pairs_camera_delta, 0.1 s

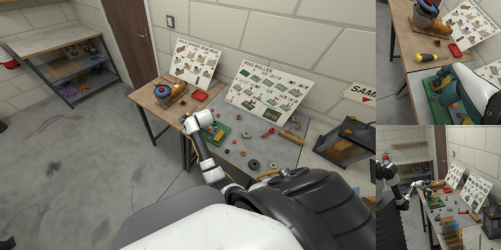R 49 6 814, -1 61 80, -8 -79 60, 39, tips 15 23 124, 26 76 126, 7 79 127, -10 40 66, -21 39 59. Base. Head -22 52. Camera 701, 0 -61 -79

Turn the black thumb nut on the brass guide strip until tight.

position x=+18 y=-5 z=+8 rotation rx=-0.6 ry=+0.6 rz=+0.1 grip=-10 thumb thumb_x=+0 thumb_y=-1 thumb_z=+0 index index_x=-2 index_y=-6 index_z=-1 middle middle_x=-1 middle_y=-15 middle_z=-4 ring ring_x=+0 ring_y=+1 ring_z=+0 little little_x=+1 little_y=+0 little_z=-1 | base forward=+0 left=+0 turn_left=+0.0
